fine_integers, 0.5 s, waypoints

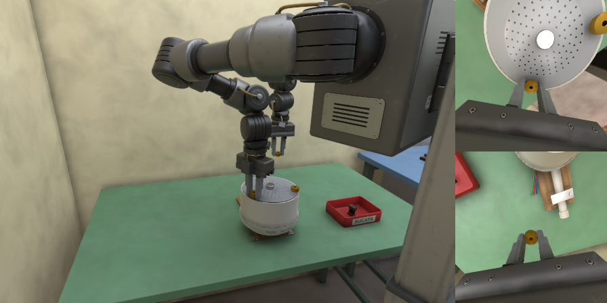R 482 -136 202, 0 0 -100, 52 86 0, 24. L 335 139 178, 0 0 -100, -99 -12 0, 25. Base. Camera -210 676 596, 73 -58 -35, -62 -78 0
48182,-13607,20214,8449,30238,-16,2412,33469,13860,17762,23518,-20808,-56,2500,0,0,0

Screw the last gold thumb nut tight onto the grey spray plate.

48144,-13641,20135,8449,30241,-17,0,33434,13834,17780,8229,-30320,-58,0,35,0,6
